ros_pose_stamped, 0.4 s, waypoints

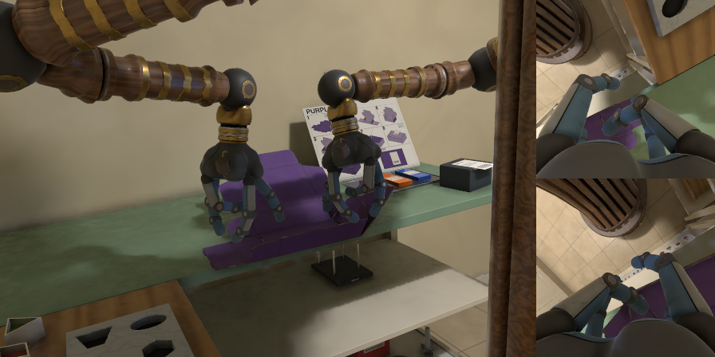R 423 6 955, -27 -3 -96, 96 8 -27, 87, tips 0 34 122, 27 0 179, 0 140 160, -27 0 179. L 457 312 974, -5 18 -98, -28 94 19, 86, tips 0 -35 122, 28 0 179, 0 -140 161, -28 0 179. Base. Camera -370 563 1299, 89 -38 -25, -41 -91 -9
right_pose: {position: {x: 0.4228, y: 0.0058, z: 0.9553}, orientation: {x: -0.670, y: -0.730, z: 0.102, w: 0.089}}
right_gripper: {position: 0.0868}
right_thumb: {thumb_x: 0.0000, thumb_y: 0.0339, thumb_z: 0.1218}
right_index: {index_x: 0.0274, index_y: 0.0000, index_z: 0.1790}
right_middle: {middle_x: -0.0001, middle_y: 0.1403, middle_z: 0.1604}
right_ring: {ring_x: -0.0274, ring_y: 0.0000, ring_z: 0.1790}
left_pose: {position: {x: 0.4574, y: 0.3121, z: 0.9740}, orientation: {x: 0.144, y: -0.985, z: -0.095, w: 0.010}}
left_gripper: {position: 0.0856}
left_thumb: {thumb_x: 0.0000, thumb_y: -0.0347, thumb_z: 0.1219}
left_index: {index_x: 0.0275, index_y: 0.0000, index_z: 0.1789}
left_middle: {middle_x: 0.0003, middle_y: -0.1399, middle_z: 0.1606}
left_ring: {ring_x: -0.0276, ring_y: 0.0000, ring_z: 0.1790}
base: {forward: 0.0000, left: 0.0000, turn_left: 0.000}

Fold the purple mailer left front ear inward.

right_pose: {position: {x: 0.4504, y: 0.0368, z: 0.8955}, orientation: {x: -0.718, y: -0.683, z: 0.089, w: 0.093}}
right_gripper: {position: 0.0870}
right_thumb: {thumb_x: 0.0000, thumb_y: 0.0335, thumb_z: 0.1209}
right_index: {index_x: 0.0271, index_y: 0.0000, index_z: 0.1786}
right_middle: {middle_x: 0.0005, middle_y: 0.1401, middle_z: 0.1602}
right_ring: {ring_x: -0.0271, ring_y: 0.0000, ring_z: 0.1786}
left_pose: {position: {x: 0.4095, y: 0.3477, z: 0.9198}, orientation: {x: 0.222, y: -0.972, z: -0.078, w: 0.018}}
left_gripper: {position: 0.0854}
left_thumb: {thumb_x: 0.0000, thumb_y: -0.0347, thumb_z: 0.1218}
left_index: {index_x: 0.0277, index_y: 0.0000, index_z: 0.1787}
left_middle: {middle_x: 0.0002, middle_y: -0.1402, middle_z: 0.1611}
left_ring: {ring_x: -0.0277, ring_y: 0.0000, ring_z: 0.1787}
base: {forward: 0.0001, left: 0.0001, turn_left: 0.000}
